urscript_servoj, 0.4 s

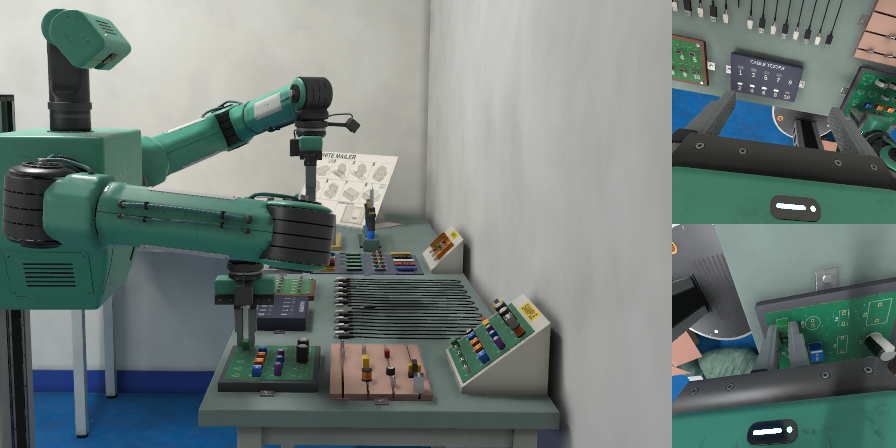R joints 86 13 -100 122 80 -83 21, 359 29 38, 0 -1 -100, 100 -3 0, 11. L joints 112 59 -90 116 -71 102 -121, 480 281 292, 0 0 -100, 0 -100 0, 110. Torso joints 570. Camera 487 -1586 503, 3 99 -15, 100 -2 1
servoj([1.4940, 0.2308, -1.7490, 2.1278, 1.4015, -1.4521, 0.3690]) # right
rq_move(231) # right
servoj([1.9611, 1.0216, -1.5636, 2.0206, -1.2349, 1.7839, -2.1053]) # left
rq_move(0) # left
set_torso([0.570])

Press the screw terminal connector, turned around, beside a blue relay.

servoj([1.4992, 0.2270, -1.7479, 2.1369, 1.3990, -1.4588, 0.3817]) # right
rq_move(207) # right
servoj([1.9649, 1.0208, -1.5615, 2.0203, -1.2312, 1.7874, -2.1037]) # left
set_torso([0.568])
